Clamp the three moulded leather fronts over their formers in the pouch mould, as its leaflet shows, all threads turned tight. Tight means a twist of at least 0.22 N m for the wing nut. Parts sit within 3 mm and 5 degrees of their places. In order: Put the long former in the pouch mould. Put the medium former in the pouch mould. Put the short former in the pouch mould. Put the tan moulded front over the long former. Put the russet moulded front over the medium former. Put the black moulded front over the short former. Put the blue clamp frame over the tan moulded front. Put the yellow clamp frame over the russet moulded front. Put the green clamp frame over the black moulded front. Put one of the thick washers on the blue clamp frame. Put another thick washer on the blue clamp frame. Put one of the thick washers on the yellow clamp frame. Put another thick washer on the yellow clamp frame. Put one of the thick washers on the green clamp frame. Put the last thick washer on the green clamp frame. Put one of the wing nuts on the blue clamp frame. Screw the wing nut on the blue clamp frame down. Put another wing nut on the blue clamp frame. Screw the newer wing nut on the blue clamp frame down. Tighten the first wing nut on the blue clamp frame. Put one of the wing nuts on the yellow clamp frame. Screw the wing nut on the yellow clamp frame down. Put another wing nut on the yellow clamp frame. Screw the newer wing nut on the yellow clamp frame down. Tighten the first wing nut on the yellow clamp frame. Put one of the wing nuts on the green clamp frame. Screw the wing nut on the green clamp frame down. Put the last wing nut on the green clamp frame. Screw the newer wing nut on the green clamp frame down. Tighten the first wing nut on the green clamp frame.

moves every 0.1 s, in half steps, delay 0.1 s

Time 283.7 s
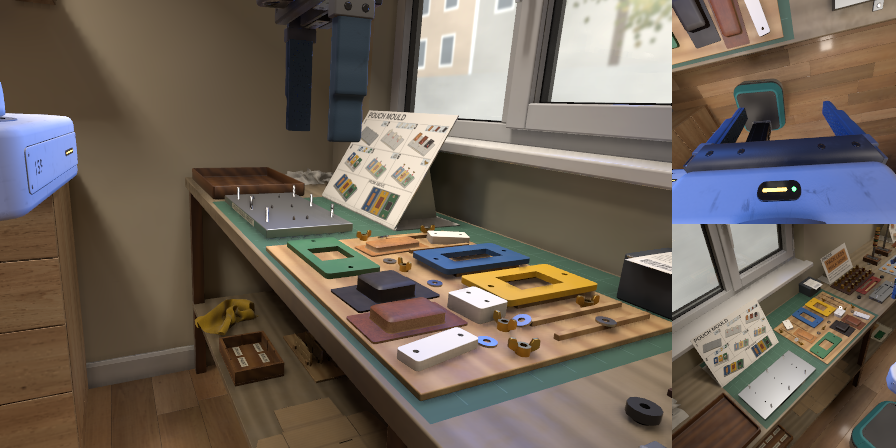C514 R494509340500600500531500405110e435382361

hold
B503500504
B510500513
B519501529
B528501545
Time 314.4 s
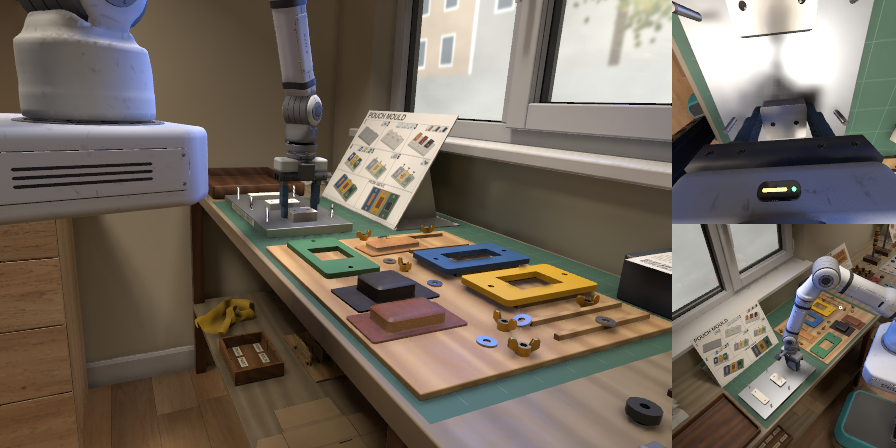C514 R483565505499600500591501542064e465421474

hold
hold
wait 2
R501472498500504500486
R505444494500510500500
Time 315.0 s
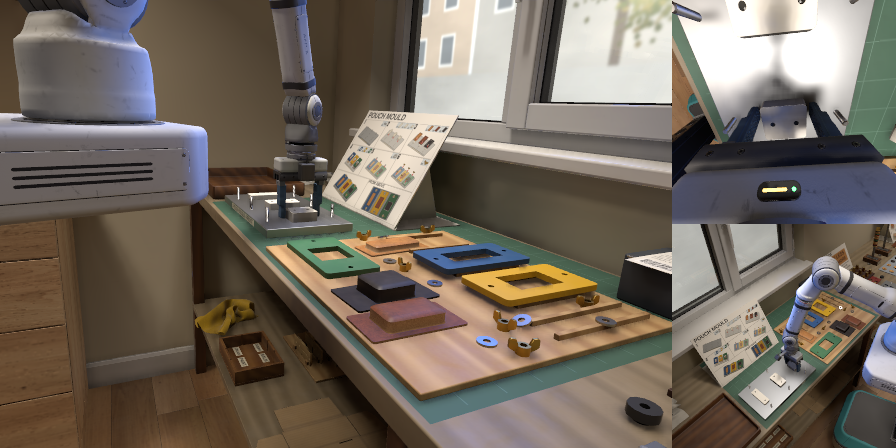C514 R483565505499600500591501542071e465421474

R526438477501530498500
R547452455500550500500
R561470444500562500500
R566484440500562500500
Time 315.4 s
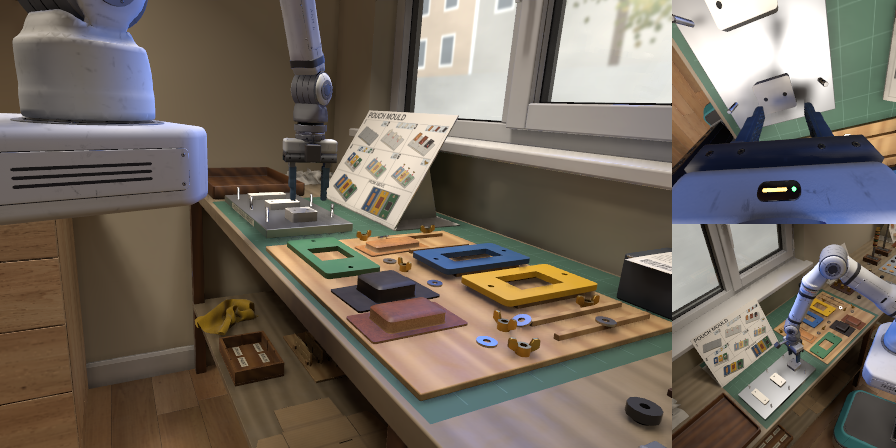C514 R490553499500600500599500517057e467412466

R569494437500562500500
R571498438500562500500
R570500435500562500500
R567500436498562499500
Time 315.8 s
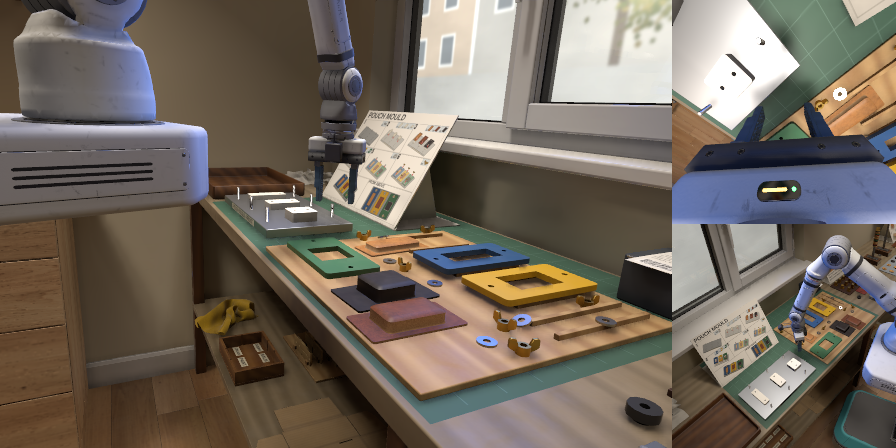C514 R504552486500600501596501472057e476409457

R569500437498562499500
R569502437500562500500
R569508437500562500500
R566514440500558500500
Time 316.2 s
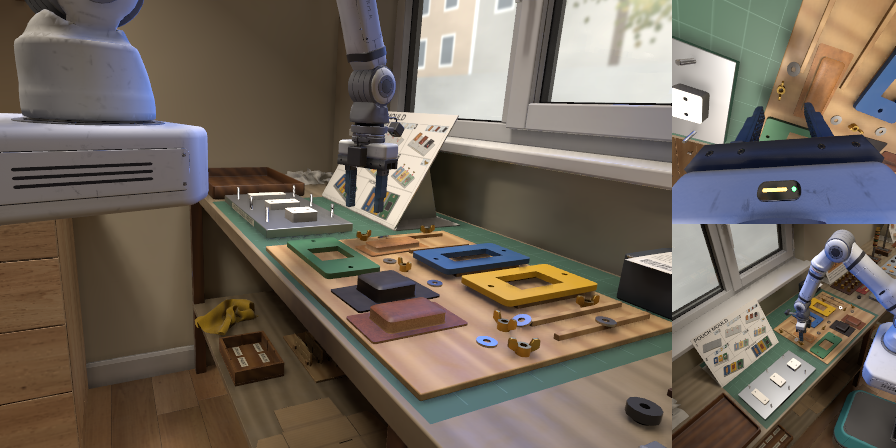C514 R518553472500600501573501432057e485410448

R550524455500546500500
R532532469500532500500
R515524487498516499500
hold
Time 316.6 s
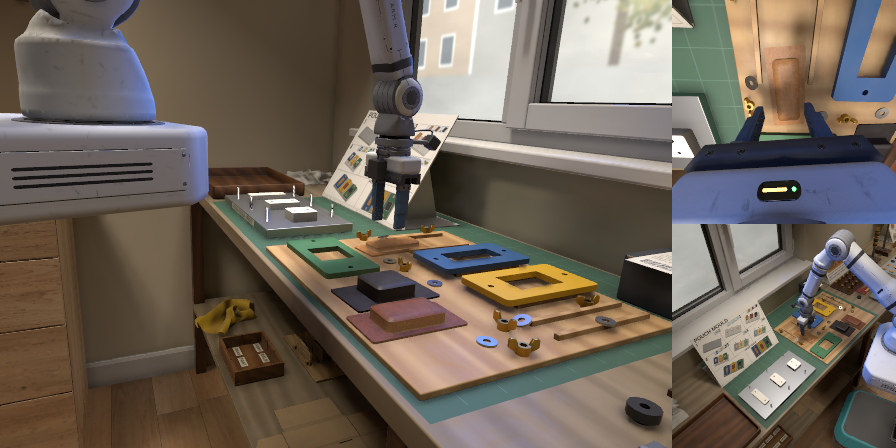C514 R528558464499600501550501413057e494414443

hold
hold
R502518497
R505538496
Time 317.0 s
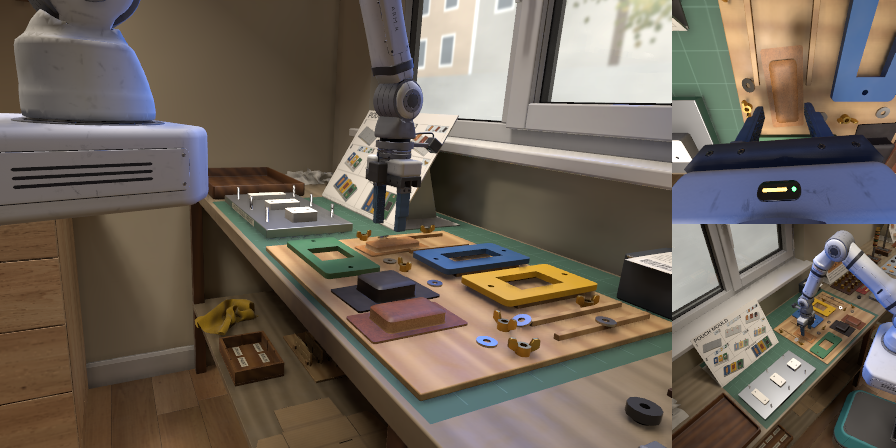C514 R528559464500600500549500413057e495415443

R505540496
R503528500
R498520499
R498516499
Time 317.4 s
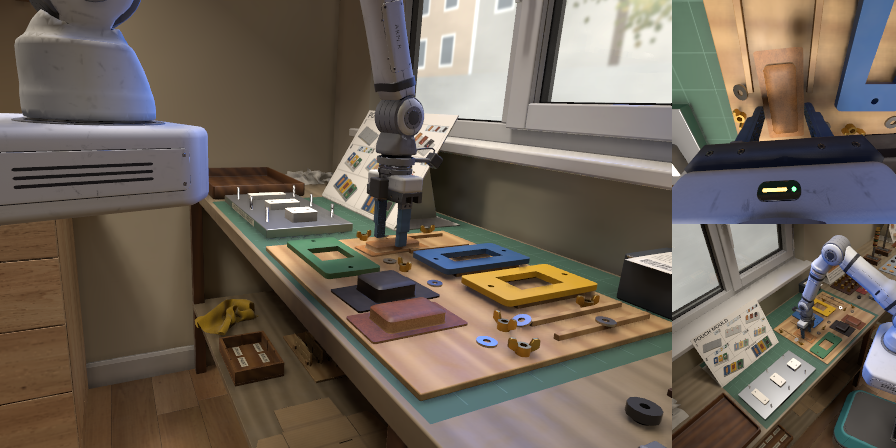C514 R529566463500600500549500413057e498421444

R500510500
hold
hold
R500500500500500500460
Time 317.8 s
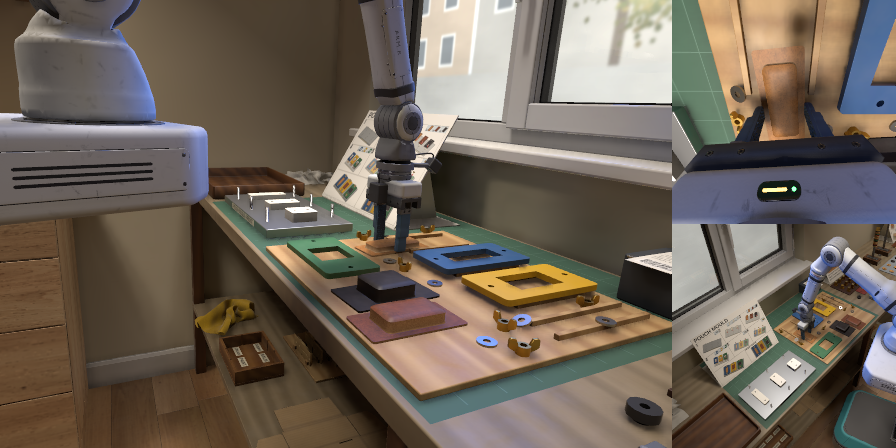C514 R529568463500600500549500413057e499423445

R500500500500500500460
R500500500500500500460
R500498500500500500460
R500498500500500500460
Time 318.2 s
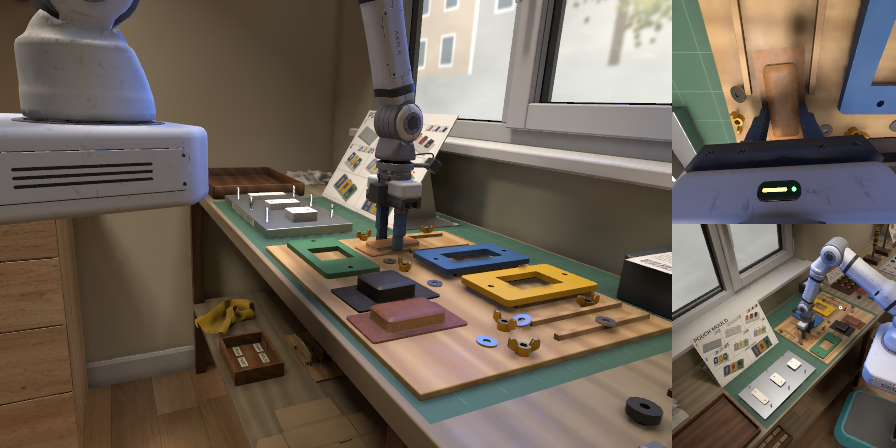C514 R529568463500600500549500413040e499423445

hold
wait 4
R499468502
R495436506
R475426529
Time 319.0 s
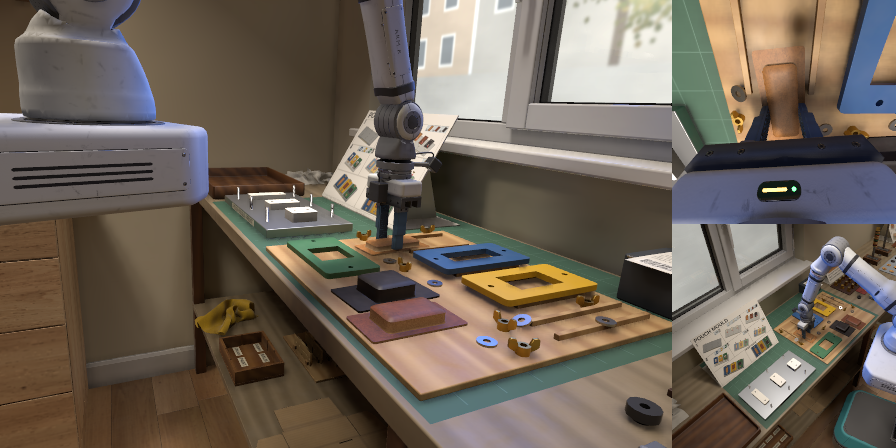C514 R529567463500600500549500413039e498421444

R454438553500502500500
R441460576
R435480584
R433494587502502501500
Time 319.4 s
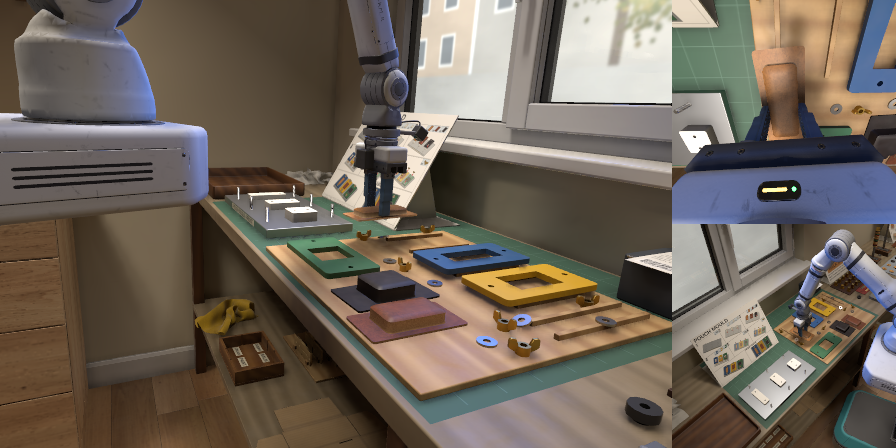C514 R523553471500600500548500413039e487411448

R431498589
R431500589502502501500
R431500589500502500500
R433500587
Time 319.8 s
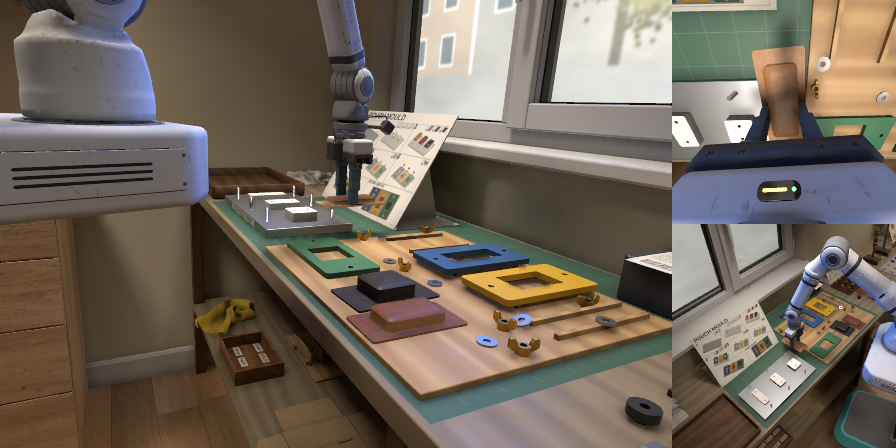C514 R507552492500600500547500412039e477411458

R431500586502502501500
R431498586502502501500
R431498589
R433500590500502500500
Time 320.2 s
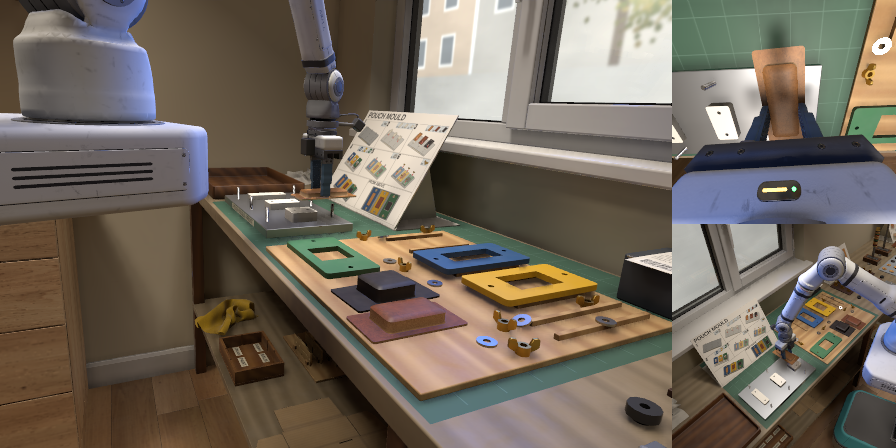C514 R493552510500600500546500411039e467414468

R433500587
R431500586502502501500
R433498587502502501500
R433500587
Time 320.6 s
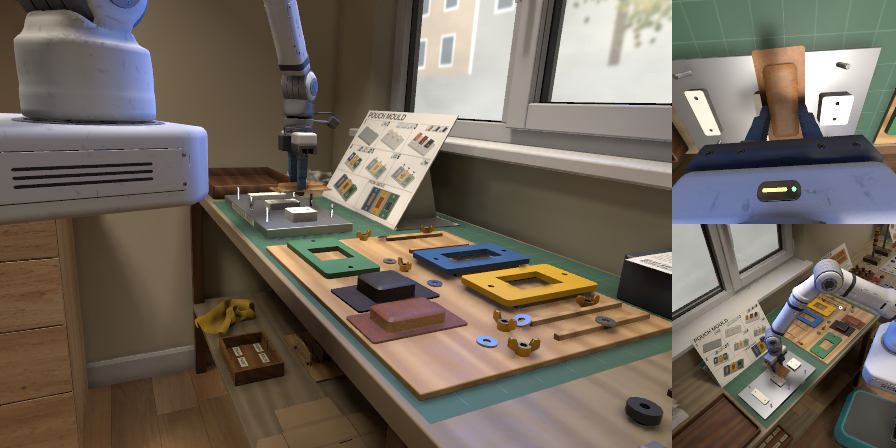C514 R479552529500600500545500411039e457419477

R433500587500502500500
R433500587502504501500
R435504584
R447512568
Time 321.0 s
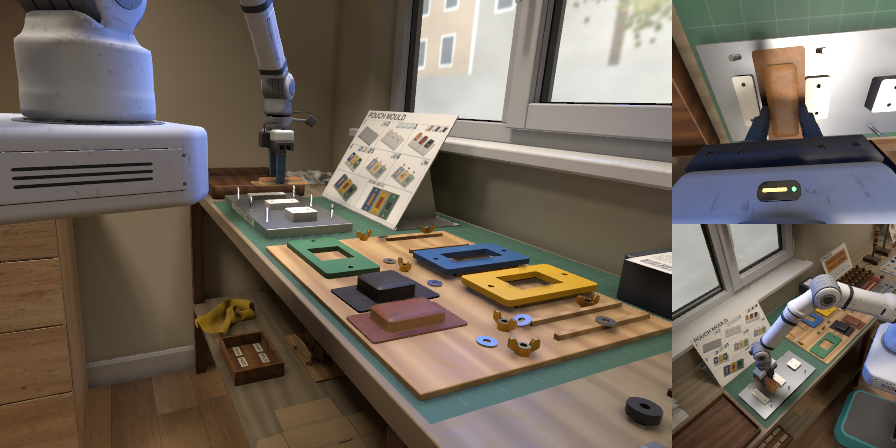C514 R465552548500600500543500410039e447427484

R460520548
R480514525
R494504508
hold
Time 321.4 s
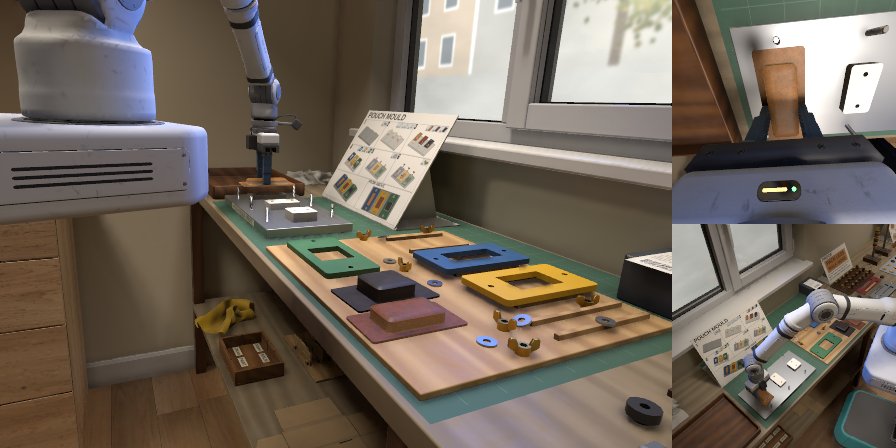C514 R456555559500600500543500410039e442436489

hold
R500510500505502504500
R503520500510502510500
R504524498512500514500
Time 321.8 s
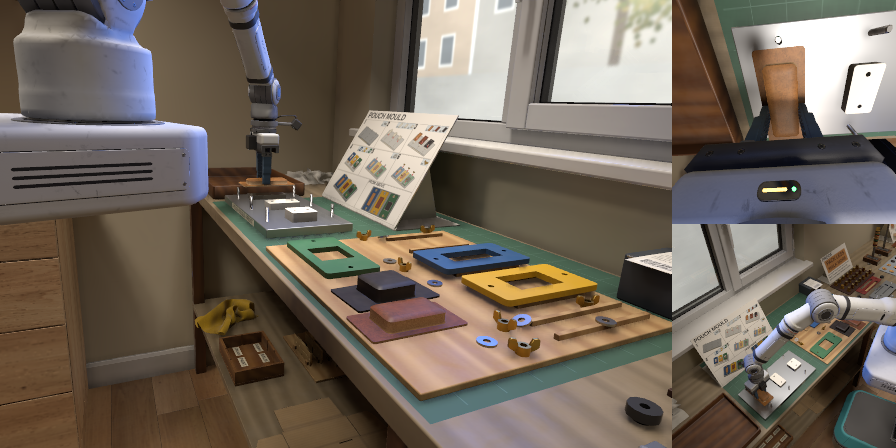C514 R456556559499600502542502409039e443436489

R504522498513500513500
R501520498
R500514500503500502500
R496508502
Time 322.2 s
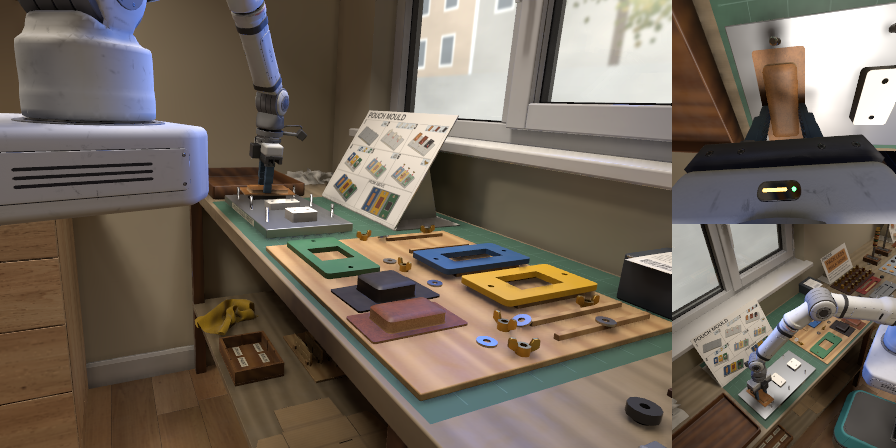C514 R457561558491599509541512410039e446437489

R493504502
R494506501495500494500
R497510500490500490500
R500512500487500487500
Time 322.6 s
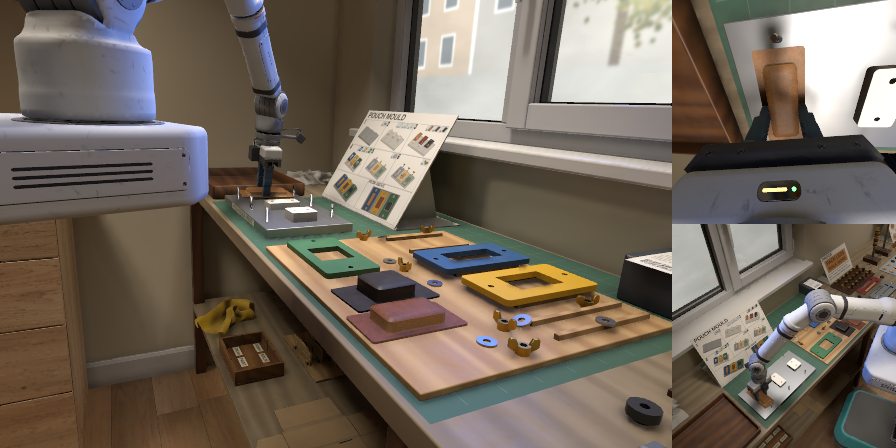C514 R456563559492599508541511410039e445438490

R503510500487500487500
R504506498
R501502498
hold
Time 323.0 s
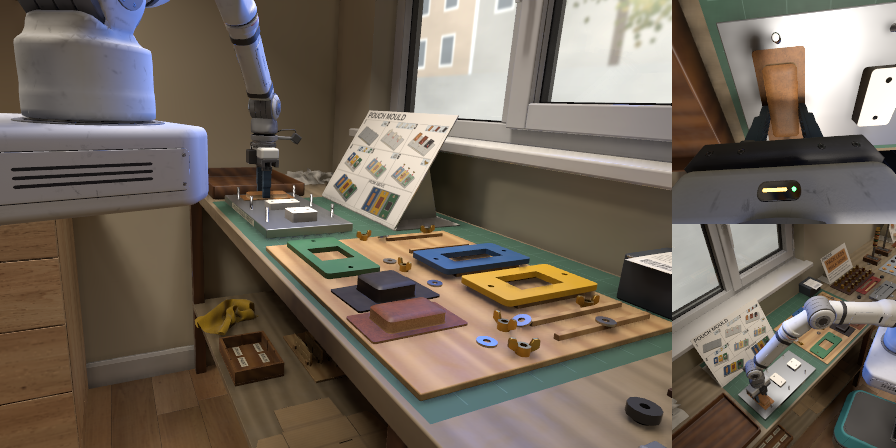C514 R456565559500600500542500409039e443443492

hold
R500500500500500500512
hold
hold
hold
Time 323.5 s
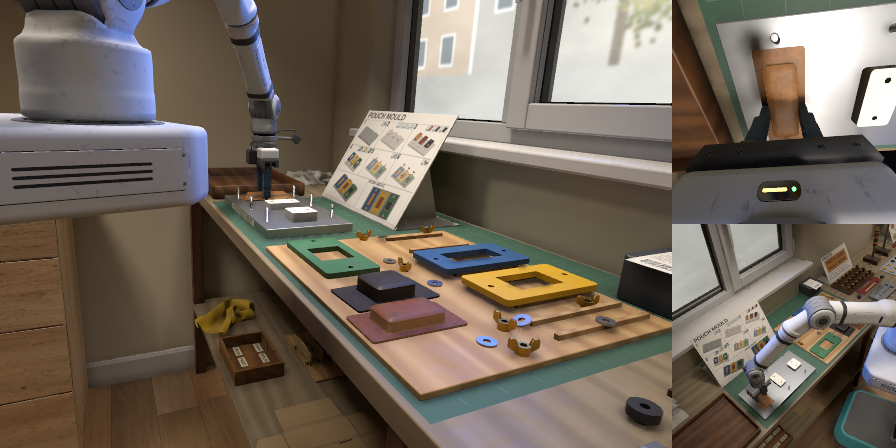C514 R456565559500600500542500409043e443443492

hold
hold
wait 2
R501466496500500500515
R504436485
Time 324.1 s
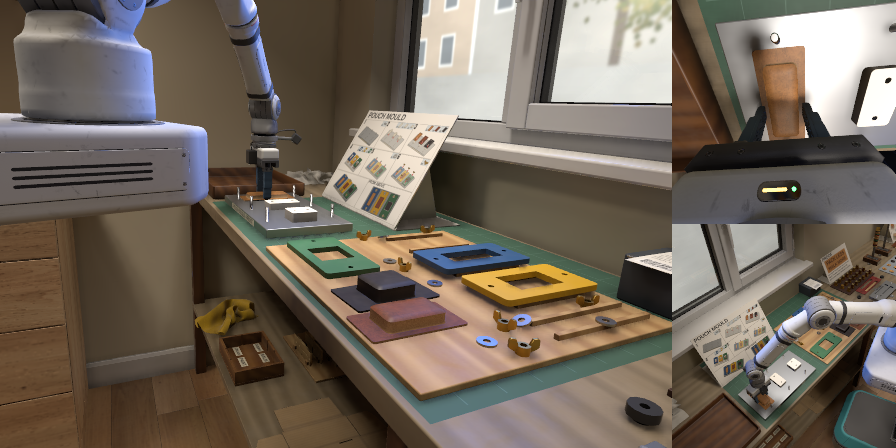C514 R456565559499600500542501409051e443443492

R518434453
R532456419
R543476399
R542490393
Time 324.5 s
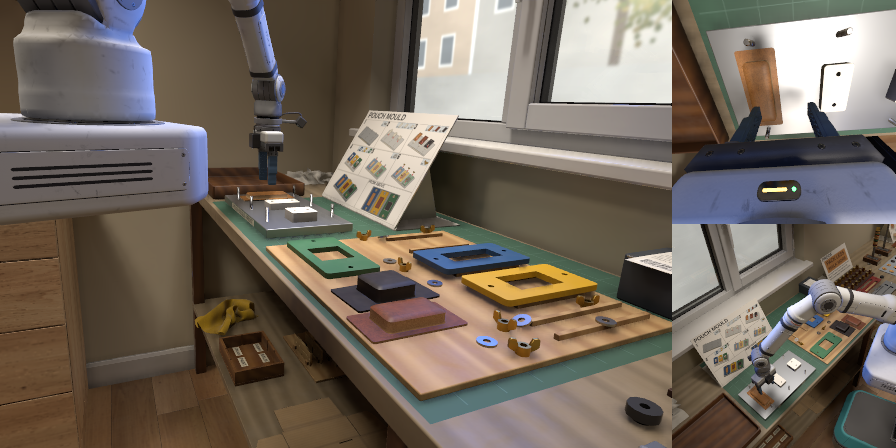C514 R461553547500600501542501409066e445428486

R542498393
R542500393
R544500395
R542498393
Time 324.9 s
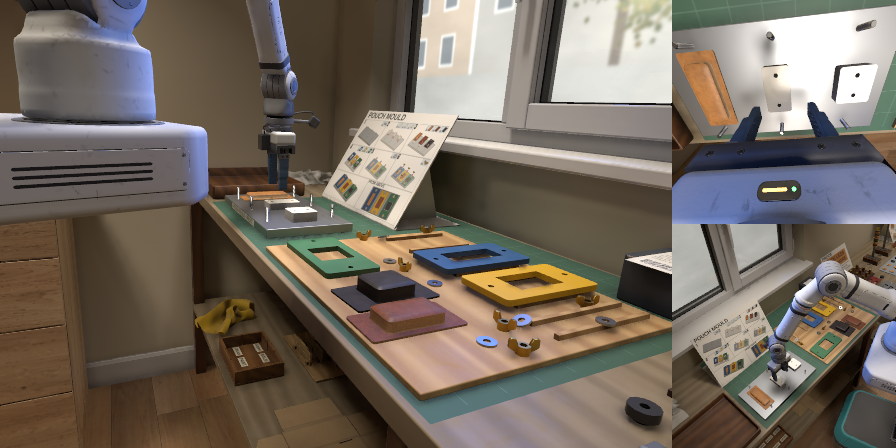C514 R469552524499600501542501409066e451417477

R542500393
R543500392
R545500393
R542500393
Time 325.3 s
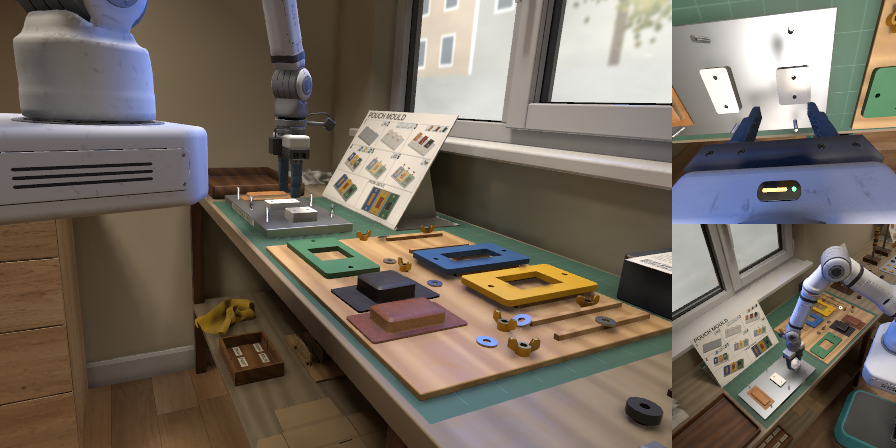C514 R477552505499600501542501409066e459409468

R542500393498502499500
R542500393
R542500393
R542500393
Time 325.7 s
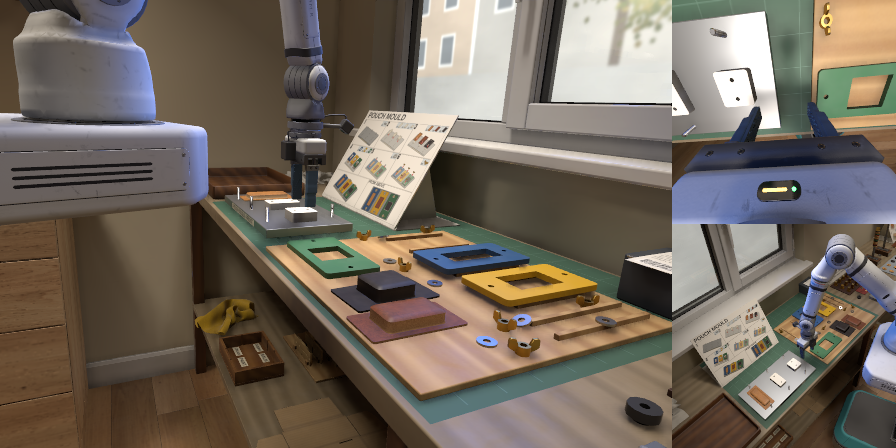C514 R487552479500600501541501409066e469405458

R545500393
R545500393
R543500392
R542500393
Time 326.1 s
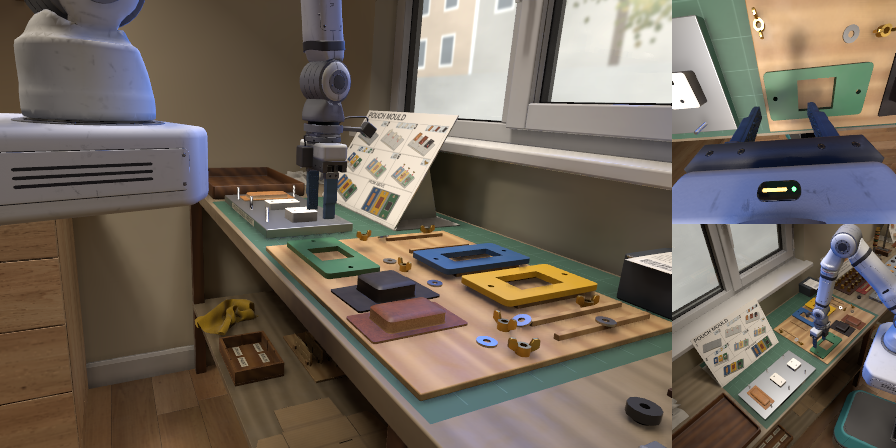C514 R496552457500600501541501409066e479402446

R542500393
R543500392
R545500393
R543500392
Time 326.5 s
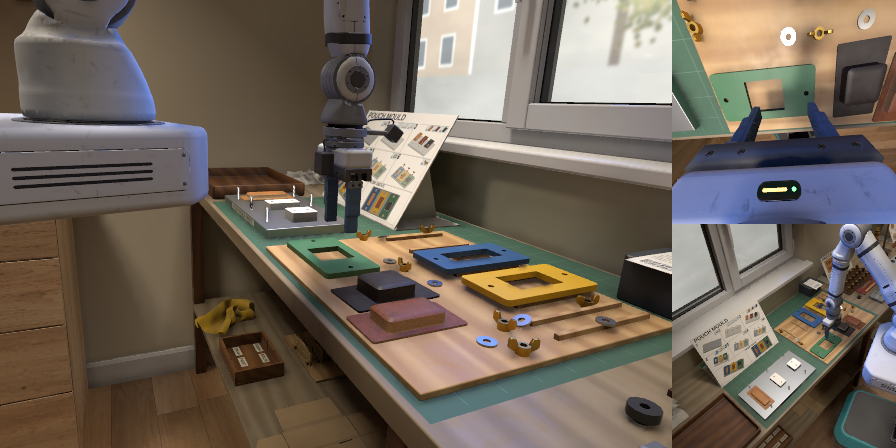C514 R505552434500600501541501409066e489401430

R543500392
R543500392
R543500392
R543502392
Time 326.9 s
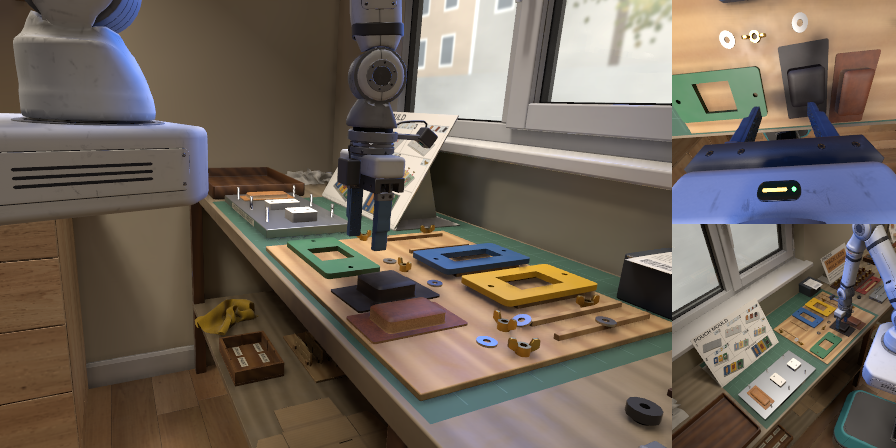C514 R513552412500600501541501409066e496402412

R543504392
R544510397
R535520416
R524530443
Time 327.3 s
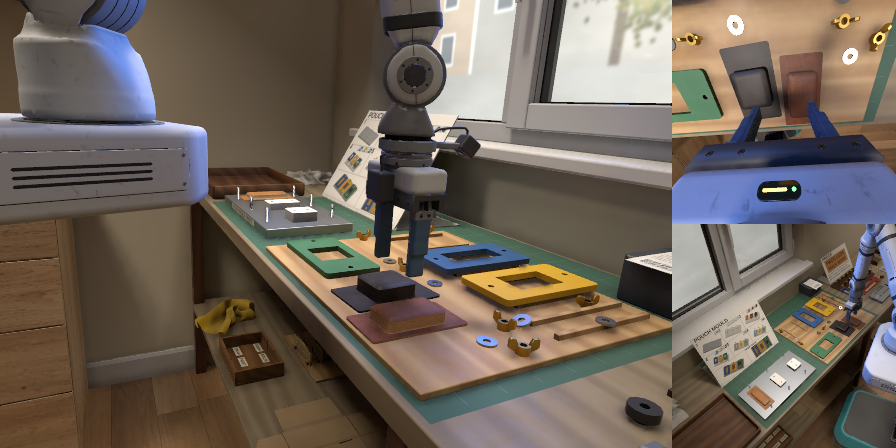C514 R522553390500600501541501409066e499404394

R515522471
hold
hold
hold
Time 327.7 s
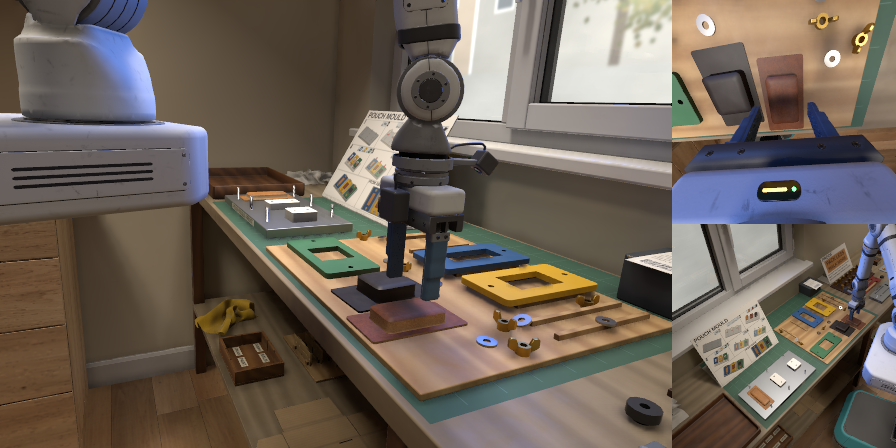C514 R524557385500600501541501409066e502408388

R500500500
R500504500
R500518500
R500534500
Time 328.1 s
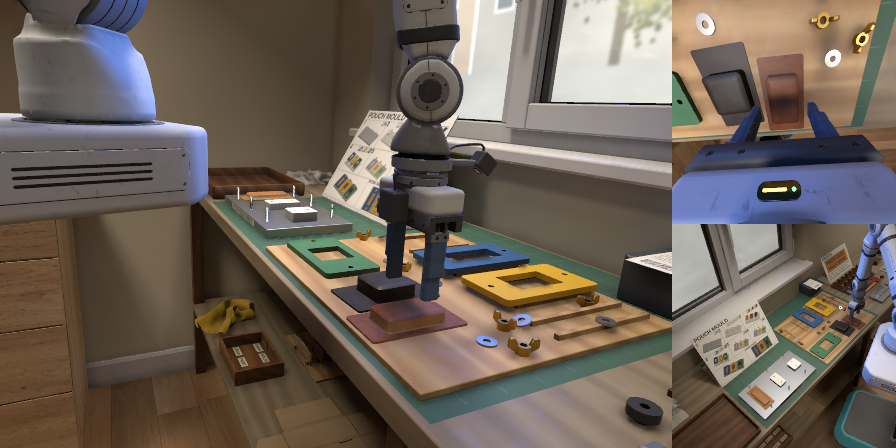C514 R524558385500600500541500409066e502408388

R500542500
R500538500
R500528500
R499518502
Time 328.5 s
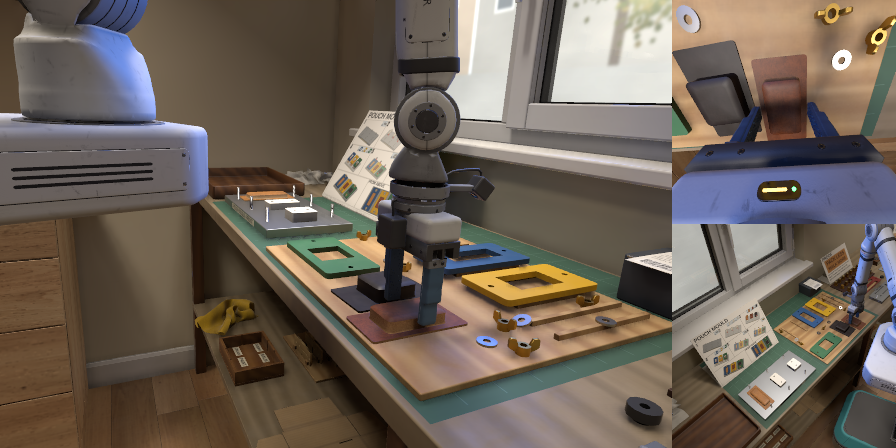C514 R524566385500600500541501409066e507415387

R500510500
hold
hold
R500498500500500500460
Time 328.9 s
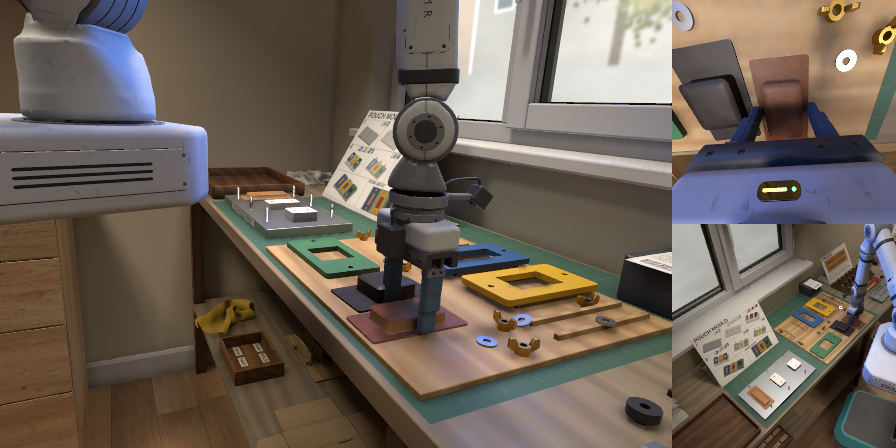C514 R524568385500600500541500409066e509417387

R500498500500500500460
R500500500500500500460
R500500500500500500460
R500500500500500500490
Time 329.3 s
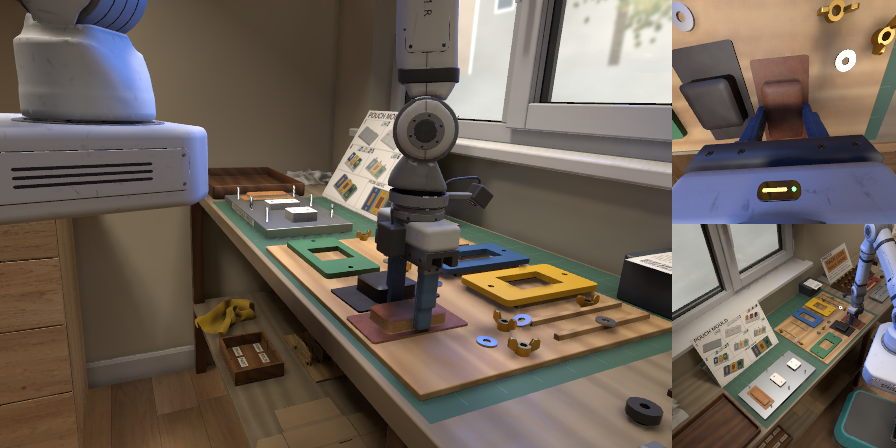C514 R524567385500600500541500409050e509417387

R500500500500500500490
R500500500500500500490
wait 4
R499468502
R495436509
R485426536
R474440566
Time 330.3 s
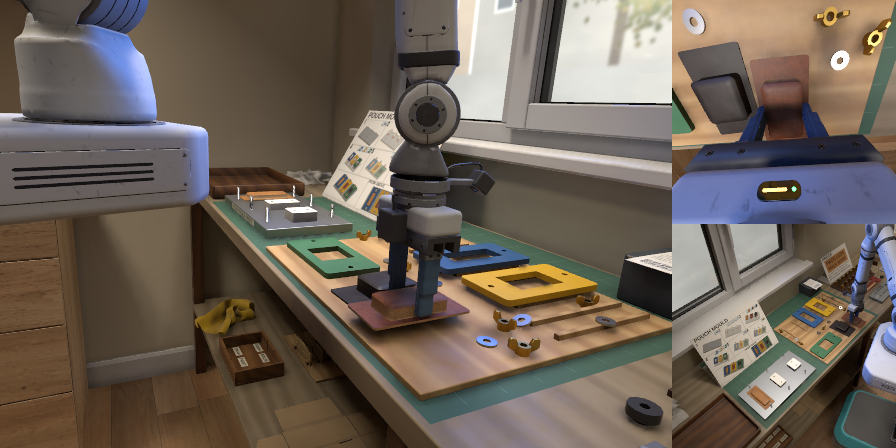C514 R524561386500600500541500409049e505411388

R467462591
R464482601
R462494605
R461498606
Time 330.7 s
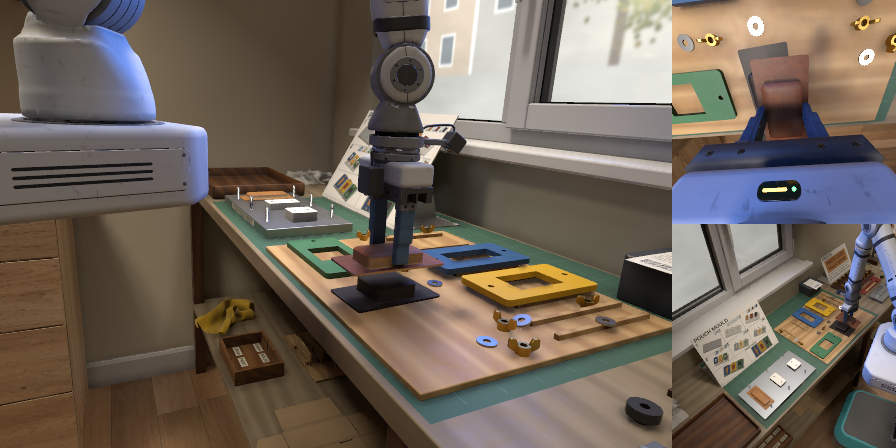C514 R518552403500600500541500409049e498402402

R461500606
R459500605
R462500605
R464500606
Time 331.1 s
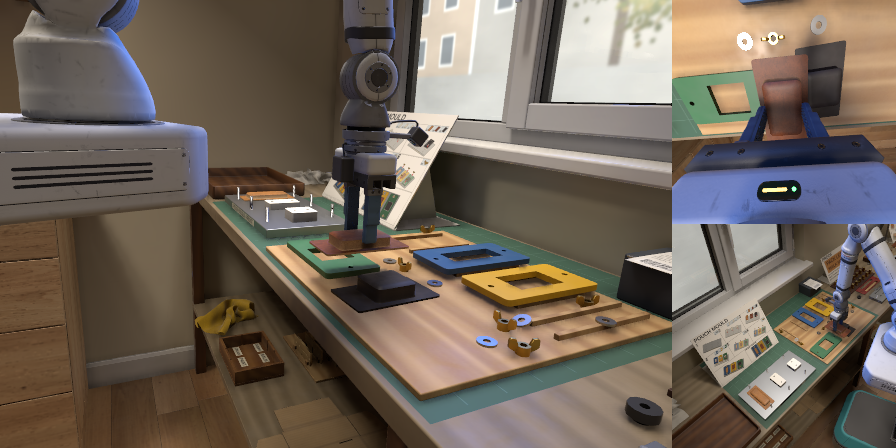C514 R509552424500600500541500409049e494402420

R462500607
R461500606500498500500
R461500606
R461500606
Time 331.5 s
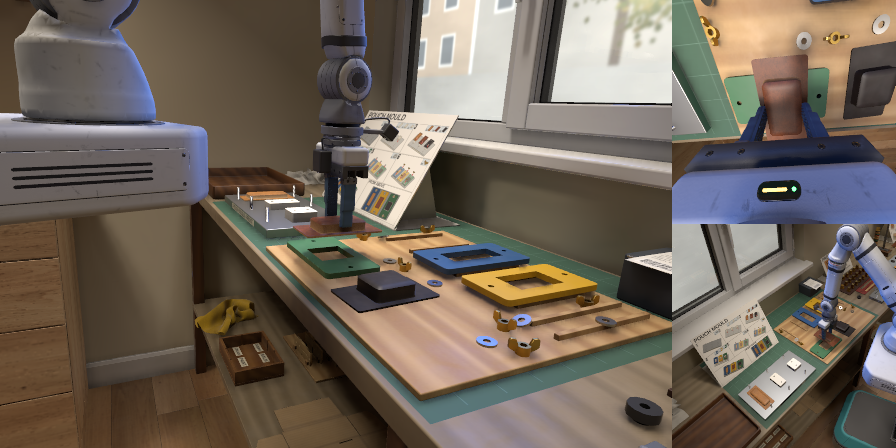C514 R503552444500600500541500409049e486402437

R461500606
R462500607
R461500606502500501500
R461500606
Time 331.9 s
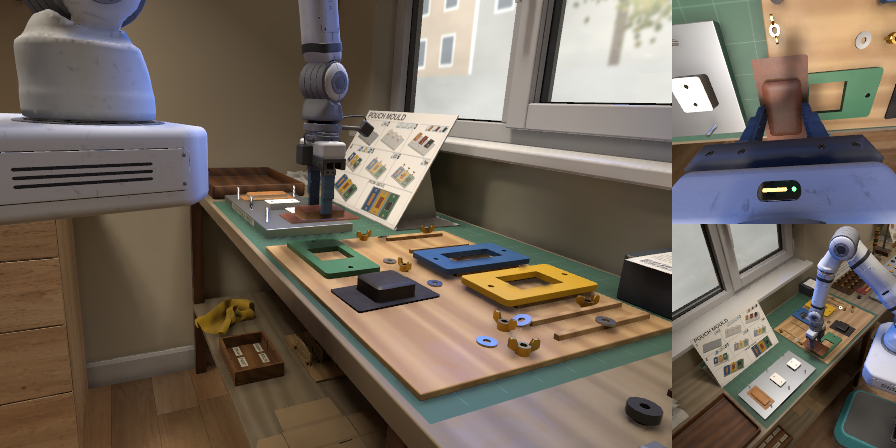C514 R494552468500600499542499409049e476404451

R461500606
R462500605
R462500605
R462498605
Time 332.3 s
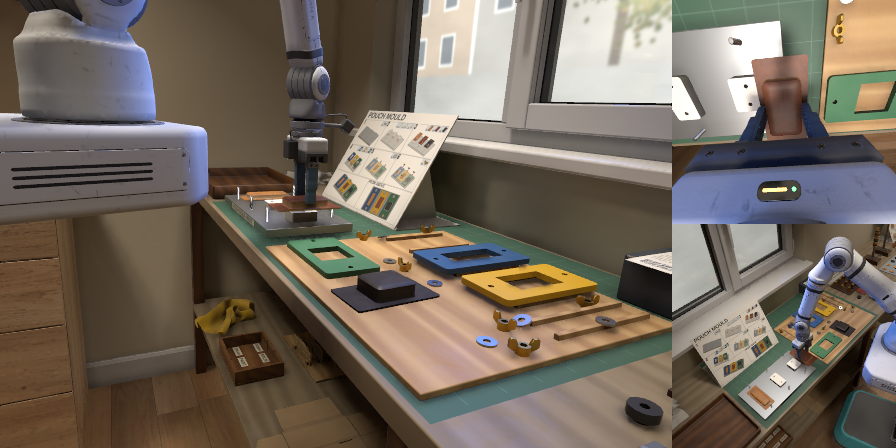C514 R486552491500600500542500409049e466407462

R460498603
R460500603
R462502605
R463504600
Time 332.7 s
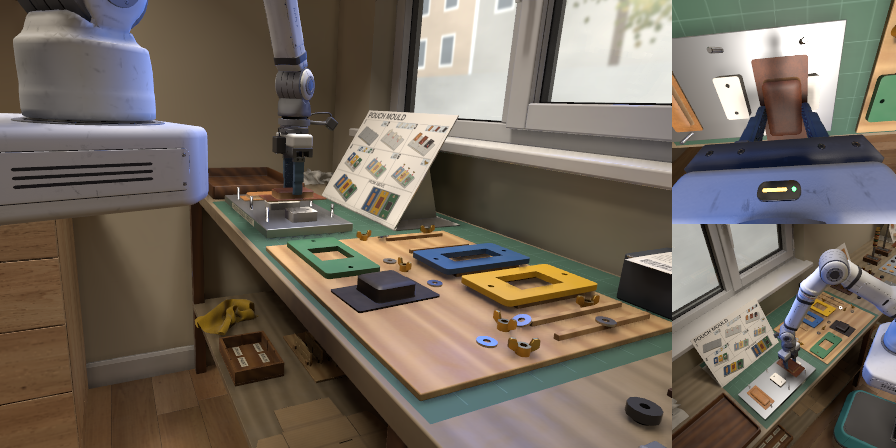C514 R479552510500600500542500409049e458412471

R469512582
R478518558
R490514530
hold
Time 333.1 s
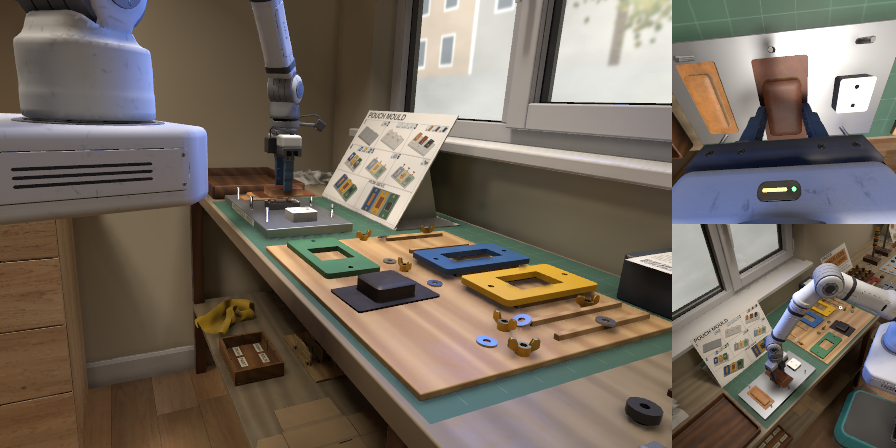C514 R472555530500600500542500409049e453420479

R500500500
hold
R501502498502500501500
R502508497507500511500
